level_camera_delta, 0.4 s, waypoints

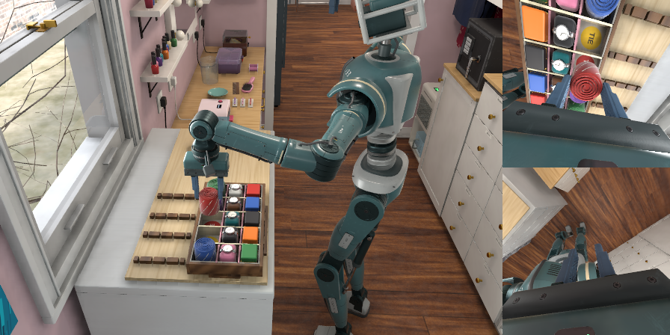R 314 418 1686, -1 100 0, 47 0 88, 30. L -115 705 910, 0 100 1, -100 -1 5, 53. Base. Camera 843, 0 56 83, 100 0 0

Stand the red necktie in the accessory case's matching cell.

R500500500 L502553501500499501496 B500500500
